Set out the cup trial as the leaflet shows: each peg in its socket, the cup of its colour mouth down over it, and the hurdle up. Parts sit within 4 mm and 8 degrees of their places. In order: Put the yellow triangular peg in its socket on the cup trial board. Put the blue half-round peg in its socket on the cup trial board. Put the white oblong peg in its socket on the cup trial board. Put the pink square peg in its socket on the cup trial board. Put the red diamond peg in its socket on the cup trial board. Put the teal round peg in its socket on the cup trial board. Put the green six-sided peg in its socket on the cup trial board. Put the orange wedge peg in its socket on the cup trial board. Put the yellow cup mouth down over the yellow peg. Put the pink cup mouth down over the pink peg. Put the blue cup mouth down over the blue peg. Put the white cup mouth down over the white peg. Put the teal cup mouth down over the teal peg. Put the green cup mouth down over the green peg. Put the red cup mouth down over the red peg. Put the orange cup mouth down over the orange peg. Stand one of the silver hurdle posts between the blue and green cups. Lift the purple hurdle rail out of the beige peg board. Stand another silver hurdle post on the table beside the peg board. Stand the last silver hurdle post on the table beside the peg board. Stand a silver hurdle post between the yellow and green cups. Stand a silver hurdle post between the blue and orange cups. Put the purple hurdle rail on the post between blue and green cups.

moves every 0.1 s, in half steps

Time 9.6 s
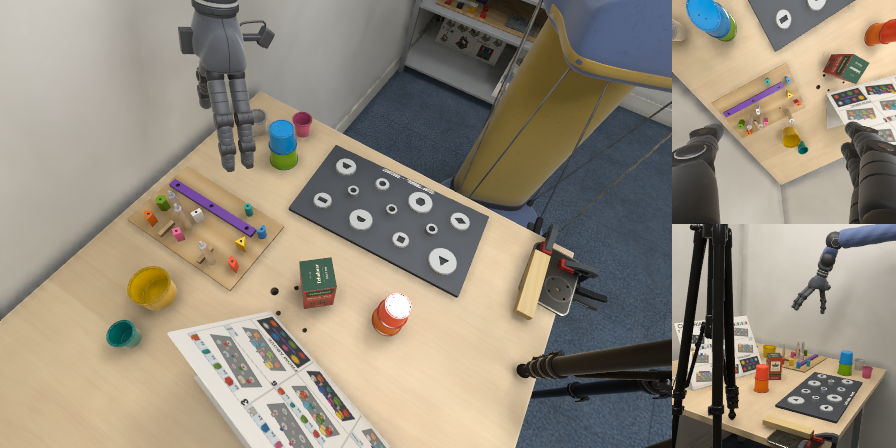C560 R457612359487596476547484413152t500408677i515590678m485590678e496501482

R496532516e488550502
R498532514502502496500e490542502
R500530514504502496500e490542498
R502530510504500496500e490544496
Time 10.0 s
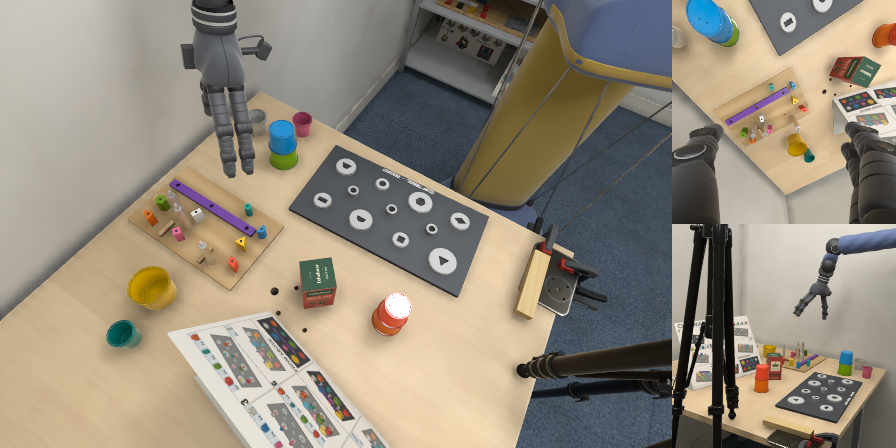C560 R456620362490597477545484412152t500408677i515590678m485590678e494510483

R504528506502500496500e490542492
R504528508504500496500e492536494
R506528506504498496500e492536492
R506528504e492540490
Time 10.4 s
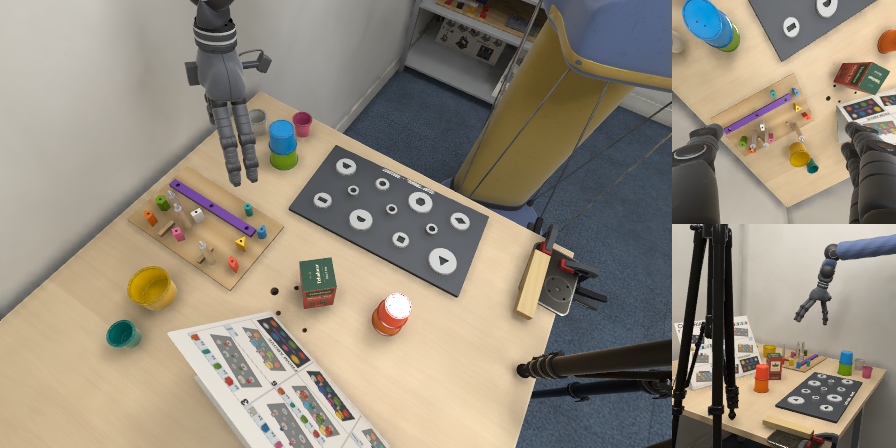C560 R457627363494598479546484412152t500408677i515590678m485590678e492517482

R506524500502498498500e492536488
R510526498504498496500e490538482
R510524498504498496500e492530482
R510522496504498496500e492530478
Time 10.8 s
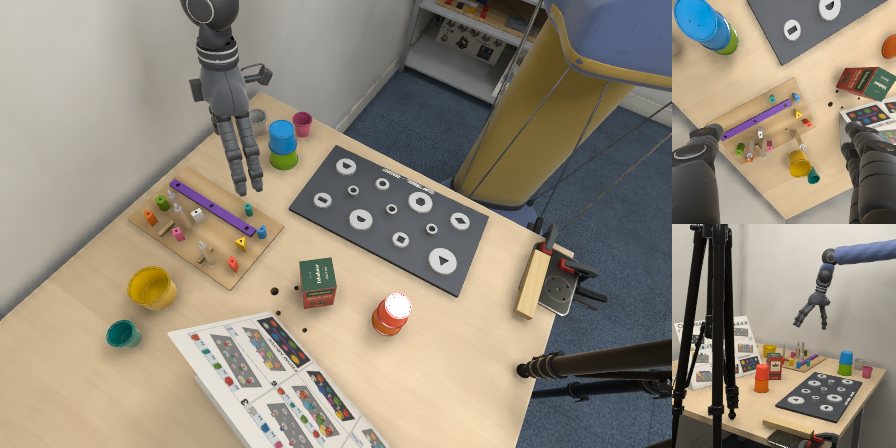C560 R458634363497598482546485413152t500408677i515590678m485590678e491524480

R510520496504498498500e492534480
R510516492502496498500e494526482
R512518492504496498500e492526478
R510518494504496498500e494526476
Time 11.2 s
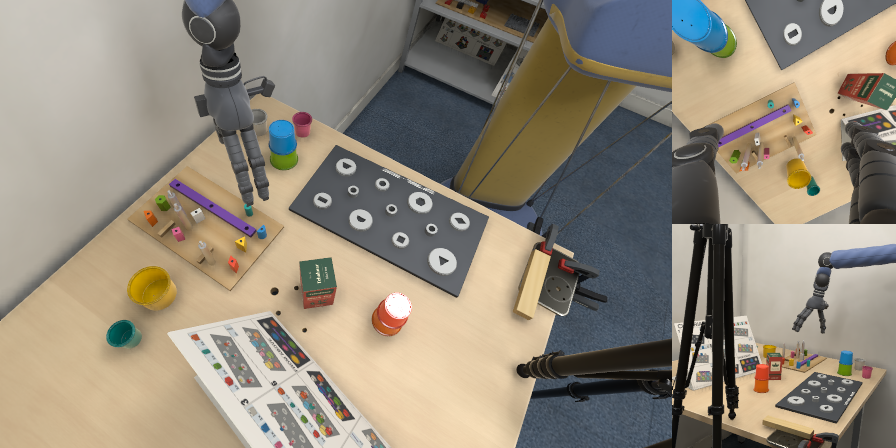C560 R460638361499599484548486414152t500408677i515590678m485590678e489530477

R510512490502496498500e494520476
R512514492504496498500e494520476
R508508490504496498500e491518474
R508510490504496498500e491518474
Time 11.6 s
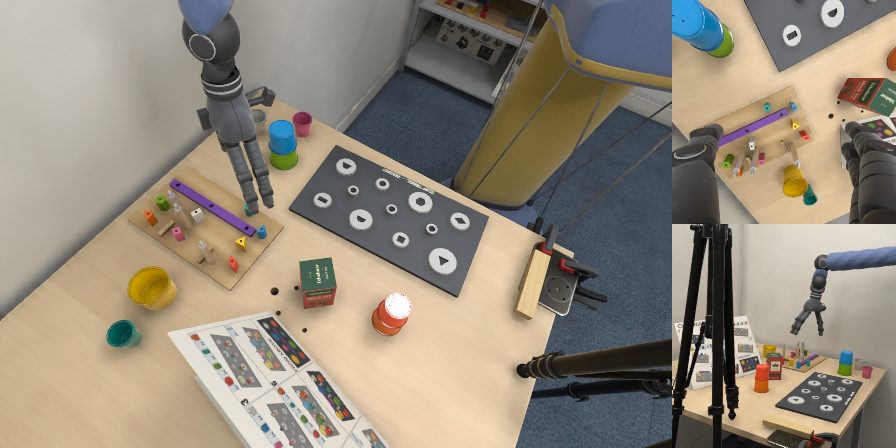C560 R461642358502599487551488415152t500408677i515590678m485590678e488534472

R510508488502496500500e493516474
R510508490504496500500e496512476
R508504490504496500500e495510472
R508504488504496500500e495512472
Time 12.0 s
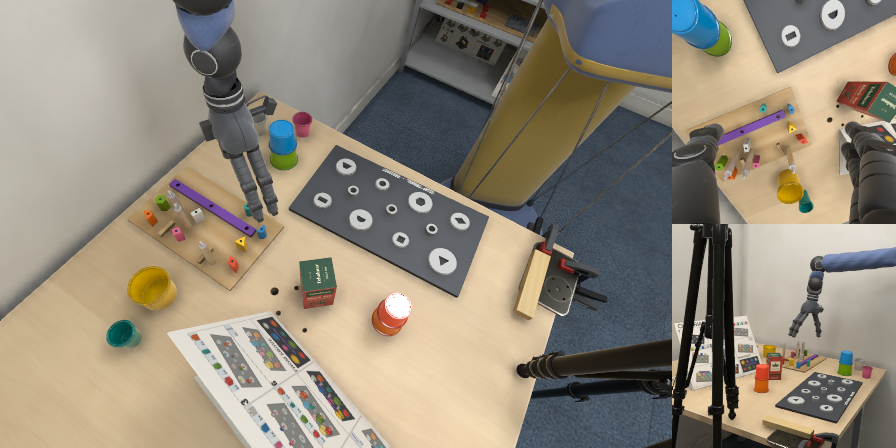C560 R463644356503599490554490416152t500408677i515590678m485590678e487536468

R508502488502494500500e495510474
R508502490502494500500e496508476
R506500490504496500500e496508476
R506498490504496500500
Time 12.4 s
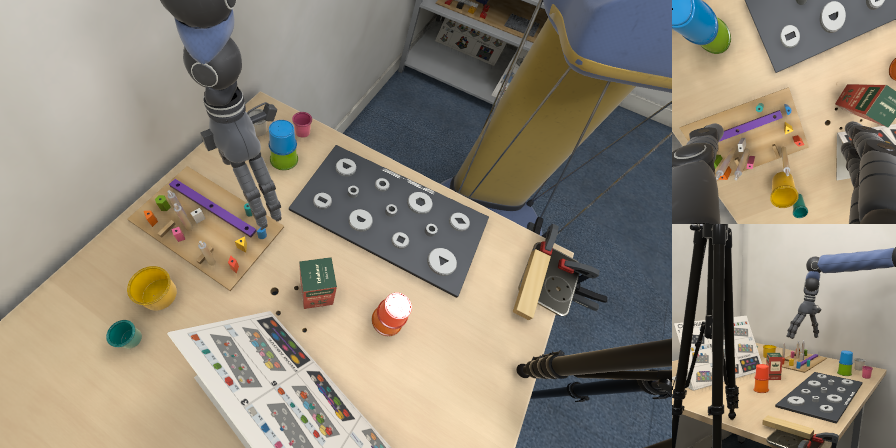C560 R464645353504600492557491418152t500408677i515590678m485590678e487538463

R506496490
R504496490502496502500
R504496490504496502500
R504496490504496502500
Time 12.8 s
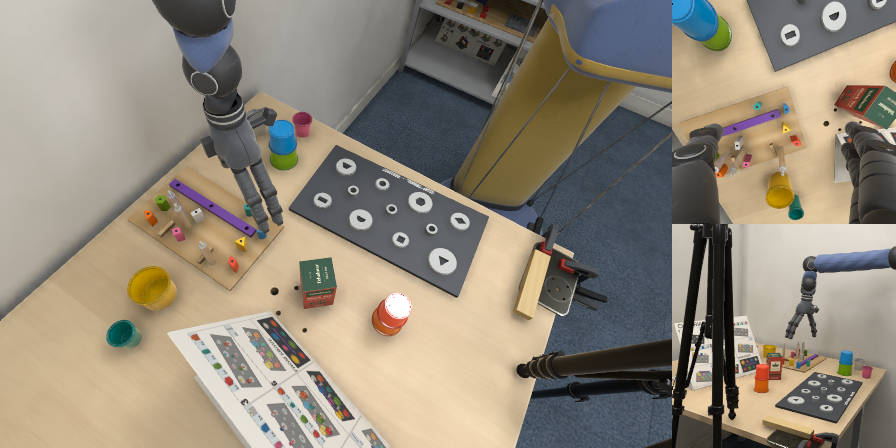C560 R464645350503600495559494420152t500408677i515590678m485590678e486539459

R504494492502496502500e498502480
R504494492502496500500
R502494494502496500500
R502494494502498502500
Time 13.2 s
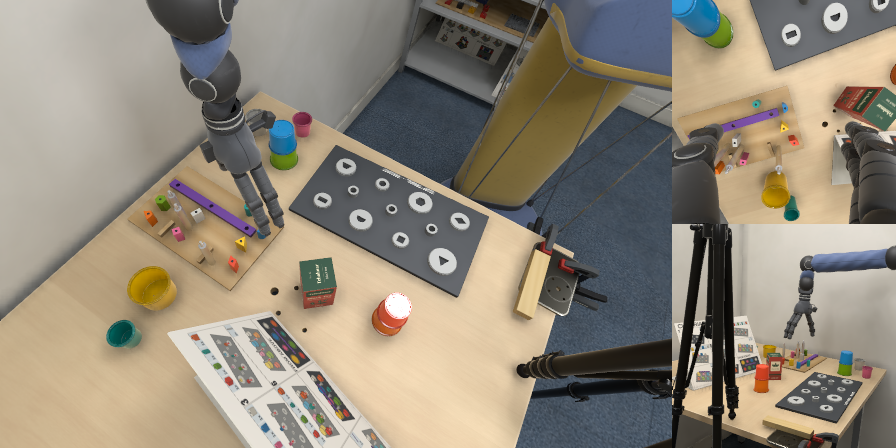C560 R464645349503600496562495421152t500408677i515590678m485590678e486540455

R502492494502498502500
R502490494502496502500
R502490494
R502492494502498502500
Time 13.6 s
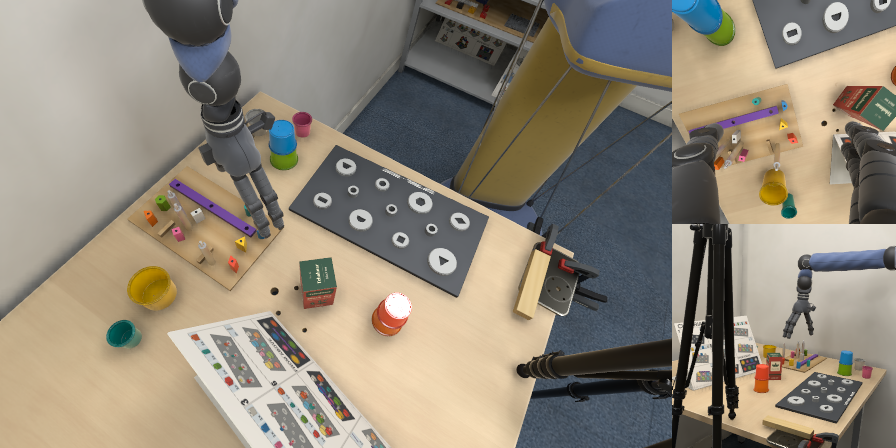C560 R464644347502600498563497423152t500408677i515590678m485590678e486540453

R502492496
R502492496502498500500
R500492496502498500500
R500494496502498502500
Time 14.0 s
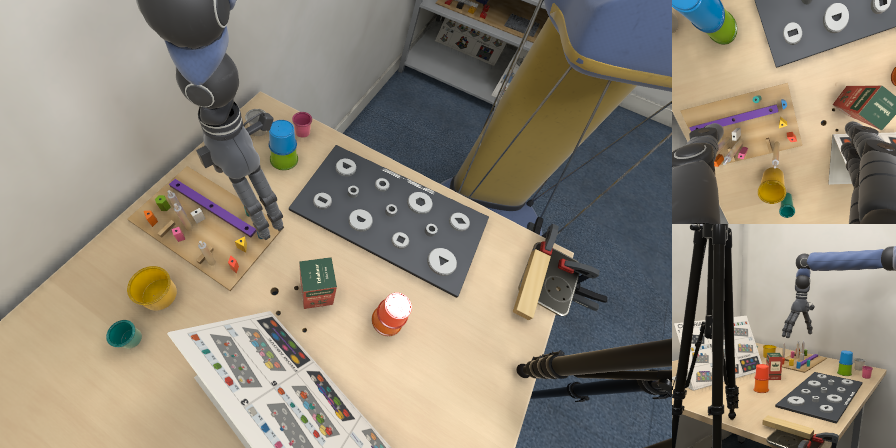C560 R464643346501600499564498423152t500408677i515590678m485590678e485541451

R502494500
R502494500
R502492500500498502500
R502494500e500490486
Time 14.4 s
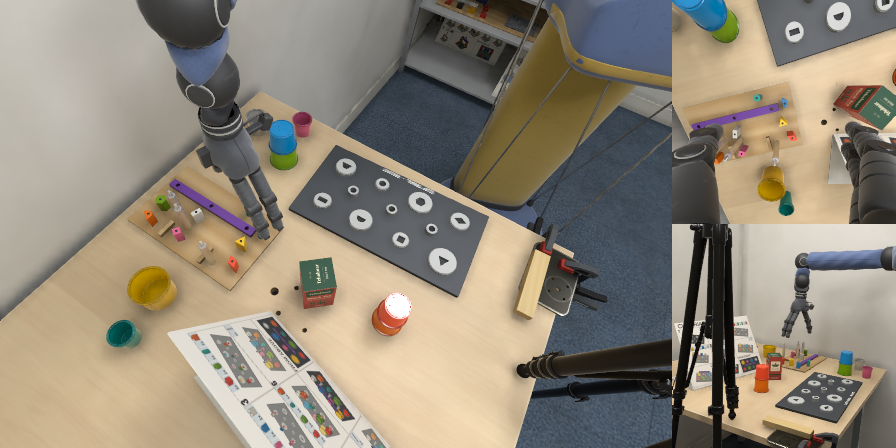C560 R463642345500600500565499424152t500408677i515590678m485590678e485541450

R502494500502500500500
R502496498502500500500
R502496498
Re500488496
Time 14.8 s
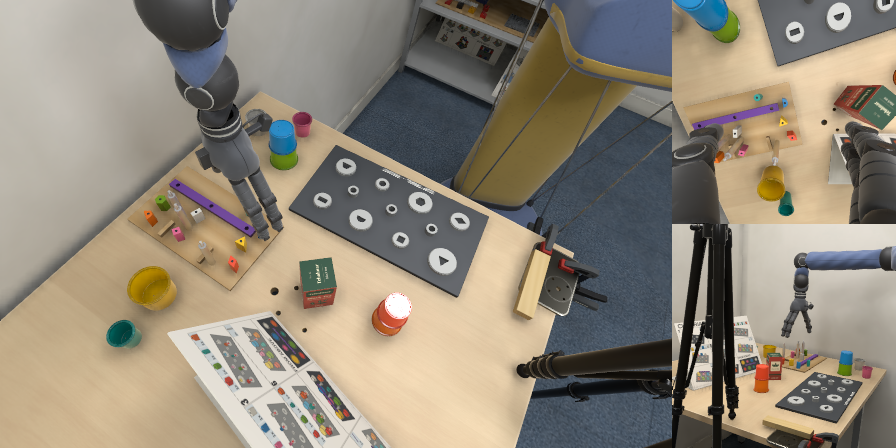C560 R463642345500600501565500424152t500408677i515590678m485590678e485541448

hold
hold
hold
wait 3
R506494502
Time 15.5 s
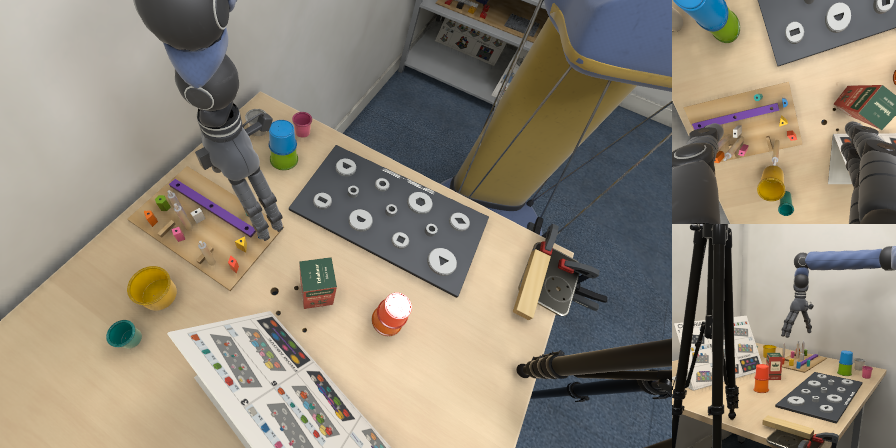C560 R463642345500600501565500424152t500408677i515590678m485590678e485541448

R508494502
hold
hold
Rt500501500i500499500m500499500
R502498502t500509500i500491500m500491500
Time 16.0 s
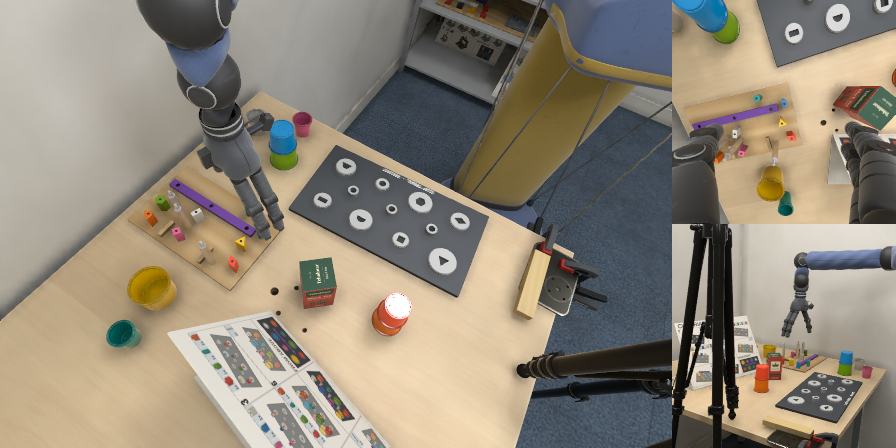C560 R464642345500600501565500424152t500409677i515589678m485589678e485541449

R500498502t500512500i500488500m500488500e498494494
R500500502t500511500i500489500m500489500e498492494
R500500500500502500500t500508499i500490499m500490499
R502502500t500507500i500489500m500489500
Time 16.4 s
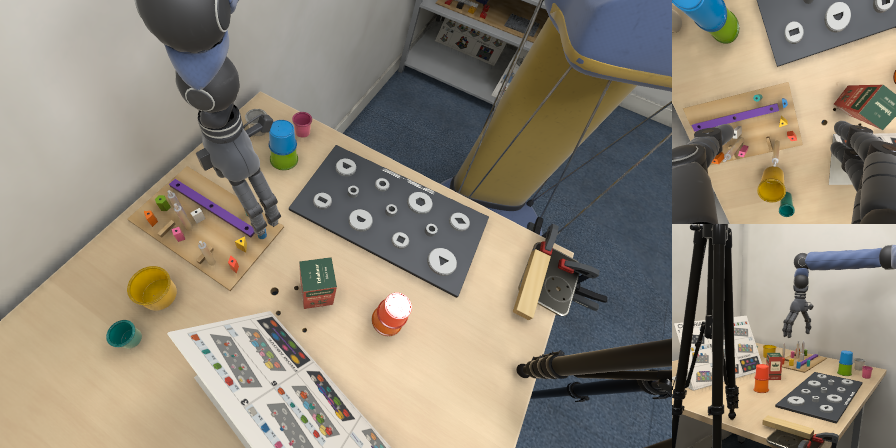C560 R463643345501600501565500424128t500423677i515574678m485574678e485540448

R502502500t500506500i500489500m500489500
Rt500506500i500488500m500488500
R500500502498500500500t500507500i500489500m500489500
R500504502498502500500t500508500i500489500m500489500
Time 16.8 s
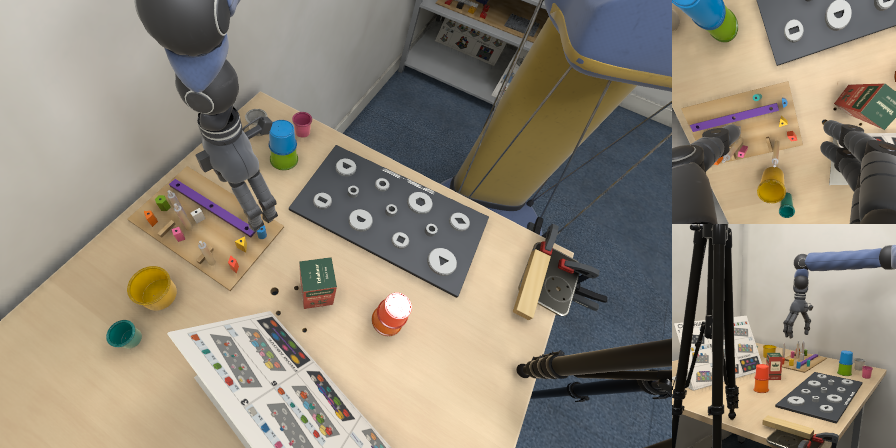C560 R463644345501600500565500424106t500431677i515560678m485560678e485540448

R500508500t500508500i500488500m500488500
R500510498t500509500i500488500m500488500
R498510500498502500500t500509500i500488500m500488500
R498512500t500509500i500488500m500488500
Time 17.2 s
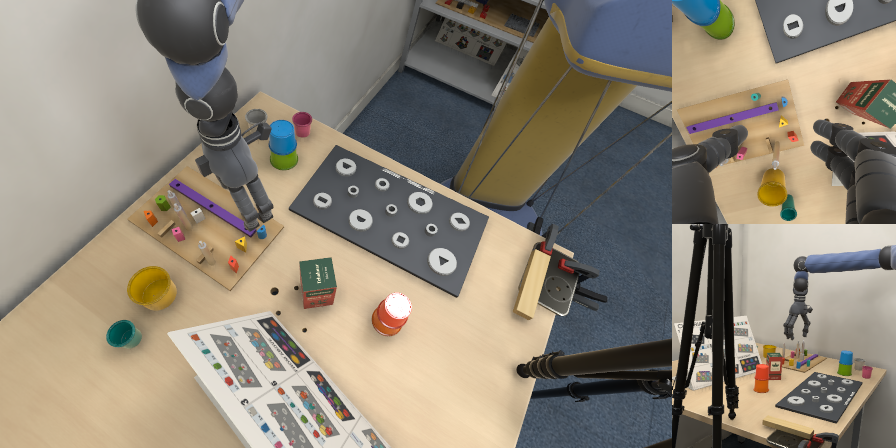C560 R462647344501600500563499423082t500442677i515546678m485546678e485540448

R498514500498502500500t500509500i500488500m500488500
R498516498498504500500t500509500i500488500m500488500
R496518498t500511500i500488500m500488500
R496520498498502498500t500512500i500487500m500487500
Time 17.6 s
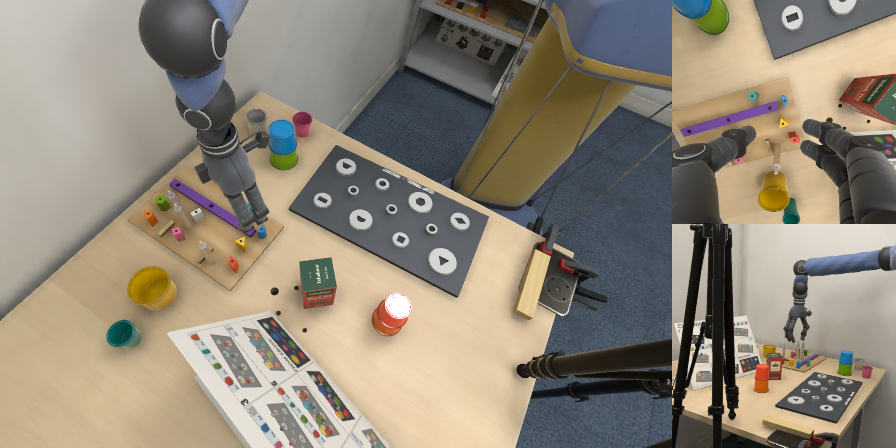C560 R461652344501600499562498421056t500454677i515532678m485532678e485541447

R496520498498504498500t500512500i500488500m500488500
R496520500498504500500t500513500i500494500m500494500
R496520500498504500500t500513500i500495500m500495500
R496518498t500513500
